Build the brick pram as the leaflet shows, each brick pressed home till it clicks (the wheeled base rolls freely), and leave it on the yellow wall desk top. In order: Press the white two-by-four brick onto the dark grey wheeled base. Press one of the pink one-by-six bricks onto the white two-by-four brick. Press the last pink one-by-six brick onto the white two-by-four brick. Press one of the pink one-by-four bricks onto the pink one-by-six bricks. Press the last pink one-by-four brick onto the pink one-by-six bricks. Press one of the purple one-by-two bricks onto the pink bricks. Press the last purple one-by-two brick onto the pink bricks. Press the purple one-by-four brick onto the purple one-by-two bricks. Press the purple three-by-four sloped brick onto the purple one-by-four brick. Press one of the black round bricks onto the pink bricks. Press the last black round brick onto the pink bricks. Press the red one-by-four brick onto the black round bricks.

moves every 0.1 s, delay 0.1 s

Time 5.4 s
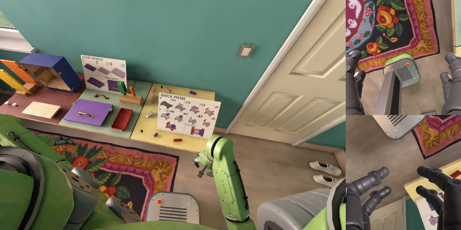C555 R540674294500600500423500563043t518470646i518529646m482529646r482471646e554631221 L368657304500600500551500586126t518574647i518426647m482426647r482574647e431612263

B502500501
B507502505
B515504511
B523506518
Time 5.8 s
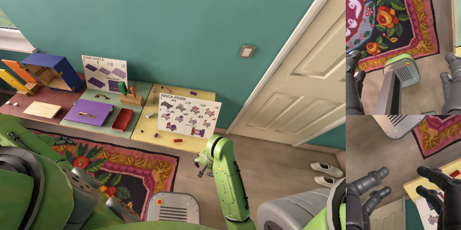C555 R540674294500600500423500563043t518470646i518529646m482529646r482471646e554631221 L367656305500600501551499586126t518574647i518426647m482426647r482574647e431612264

L499502503499500500500 B531508523
B538510528
R500501503 L500501504 B544511532
B549513537
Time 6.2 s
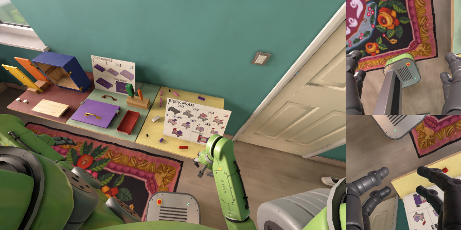C555 R540674294500600500423500563043t518470646i518529646m482529646r482471646e554631219 L367657304500600500551500586126t518574647i518426647m482426647r482574647e431612263

B553515540
B558516543
L499500500 B561517545
B563517547
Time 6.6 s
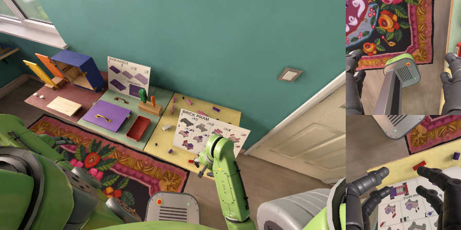C555 R540674294500600500423500563043t518470646i518529646m482529646r482471646e554631217 L368657304500600500551500586126t518574647i518426647m482426647r482574647e431612262

B564518548
B564518547
B564518547
B561517546
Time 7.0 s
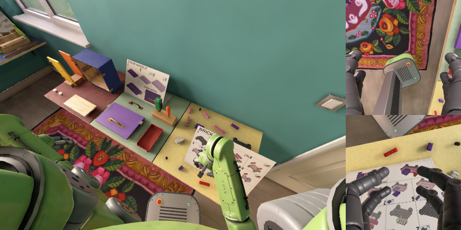C555 R540674293500600500423500563043t518470646i518529646m482529646r482471646e554631216 L367657304500600500551500586126t518574647i518426647m482426647r482574647e431612261

B559517545
B556515542
B551514538
B546512534
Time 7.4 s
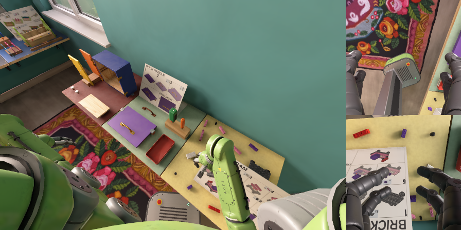C555 R540674293500600500423500563043t518470646i518529646m482529646r482471646e555631216 L368657304500600500551500586126t518574647i518426647m482426647r482574647e432612261

B540511530
B534508525
B526507519
B518505514
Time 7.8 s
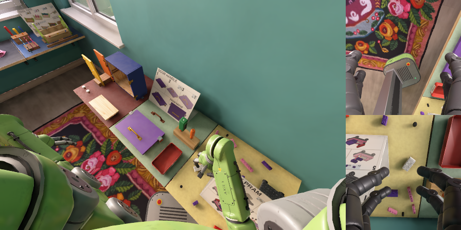C555 R540674293500600500423500563043t518470646i518529646m482529646r482471646e555631217 L368657303500600500551500586126t518574647i518426647m482426647r482574647e431612261

B511503508
hold
hold
hold
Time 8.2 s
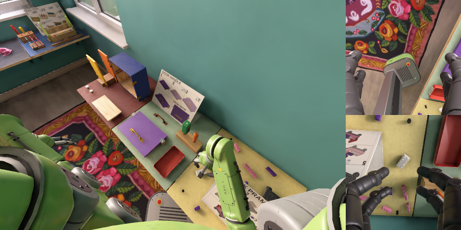C555 R540674293500600500423500563043t518470646i518529646m482529646r482471646e555631219 L368657303500600500551500586126t518574647i518426647m482426647r482574647e431612262

hold
hold
hold
hold
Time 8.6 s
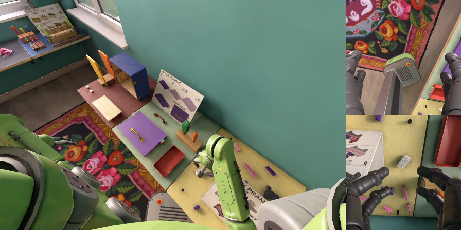C555 R540674294500600500423500563043t518470646i518529646m482529646r482471646e554631221 L368657304500600500551500586126t518574647i518426647m482426647r482574647e430612264

hold
hold
R502510500500505500500
R504522502500510500500
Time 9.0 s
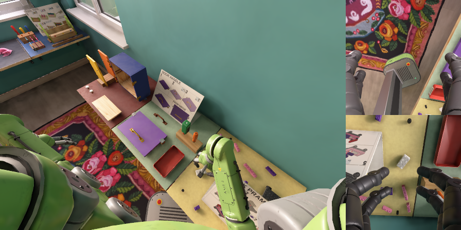C555 R540674294500600500423500564043t518470646i518529646m482529646r482471646e554631221 L368657304500600500551500586126t518574647i518426647m482426647r482574647e431612263

R506536505500514500500
R507547507500517500500
R508555508501520500500
R509558508501522500500
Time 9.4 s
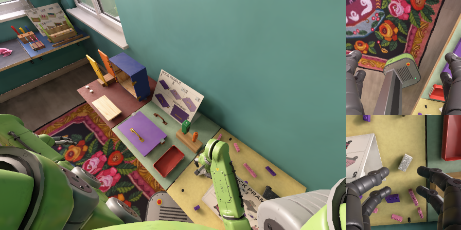C555 R542691296500600499438501579043t518471646i518530646m482530646r482470646e553637221 L368657304500600500551500586126t518574647i518426647m482426647r482574647e431612263

R509556508501522500500
R509552508501521501500
R507544507501518501500
R506535505501514500500
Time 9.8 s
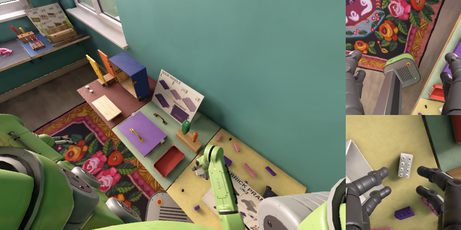C555 R546714300500600499465501594043t518471646i518530646m482530646r482470646e552642223 L368657304500600500551500586126t518574647i518426647m482426647r482574647e431612263

R504525502501510500500
R502516500501506500500
R501508499501503500500
hold
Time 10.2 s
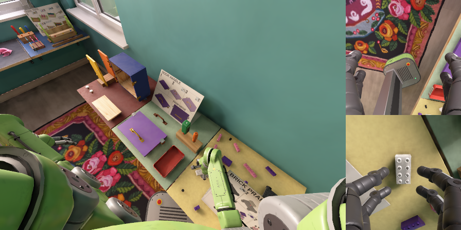C555 R547723301500600499477501597043t518471646i518530646m482530646r482470646e551644226 L368657304500600500551500586126t518574647i518426647m482426647r482574647e431612263

hold
hold
R500505499
R500511499
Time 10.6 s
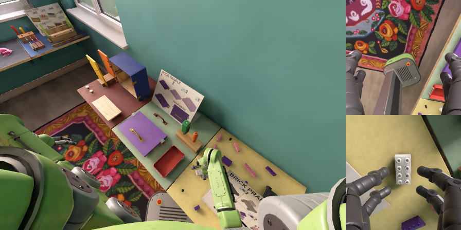C555 R547724301500600500478500597043t518471646i518530646m482530646r482470646e551644226 L368657304500600500551500586126t518574647i518426647m482426647r482574647e431612263

R500516499
R500517499500501500500
R500515499
R500512499t500502500i500498500m500498500r500502500
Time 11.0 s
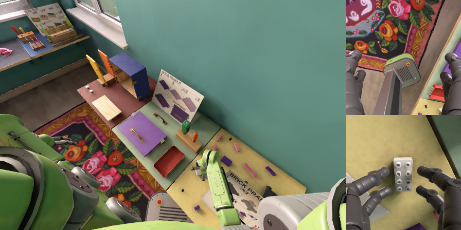C555 R547730301500600500478500598043t518471646i518530646m482530646r482470646e551644227 L368657304500600500551500586126t518574647i518426647m482426647r482574647e431612263

R500508499t500508500i500492500m500492500r500508500
R501504499t500511500i500489500m500489500r500511500
R501502499t500510500i500489500m500489500r500511500
Rt500507498i500489497m500489497r500511497
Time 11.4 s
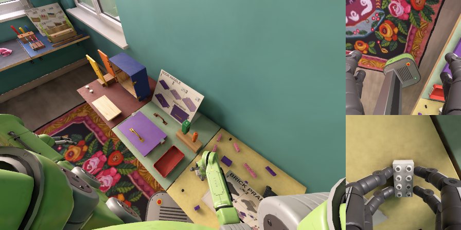C555 R547733301500600500478500598028t518478647i518523647m482523647r482478647e551645228 L368657304500600500551500586126t518574647i518426647m482426647r482574647e431612263

Rt500520491i500471487m500471487r500528487
Rt500532482i500456472m500456472r500544472
Rt500533481i500454470m500454470r500545470
Rr500544471
Rm500455471r500544472
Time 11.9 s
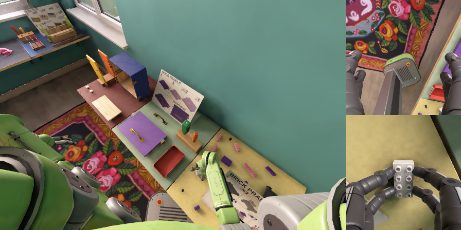C555 R547734301500600500478500598024t518481646i518521646m482521646r482480645e551645228 L368657304500600500551500586126t518574647i518426647m482426647r482574647e431612263

R500499500
R500496500
R501492499
R501485499
